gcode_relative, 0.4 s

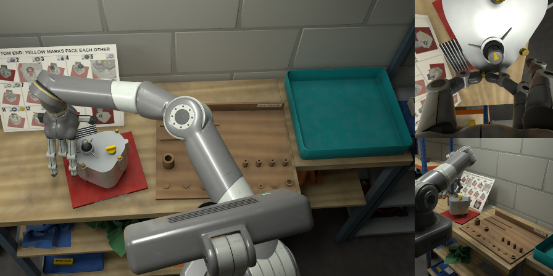R 625 435 163, 1 0 -100, -96 27 -1, 5, tips 0 -16 158, 30 96 175, 0 13 160, -30 99 175. Base. Camera -229 240 1441, 52 -15 -84, -21 -98 4

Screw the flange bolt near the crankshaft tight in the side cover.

G91 G1 X-0.1 Y1.0 Z0.0 A0.3 B0.1 C-9.9 S0.0
M100 (index) 0.0 -1.1 0.7
M100 (ring) 0.0 -1.6 0.5
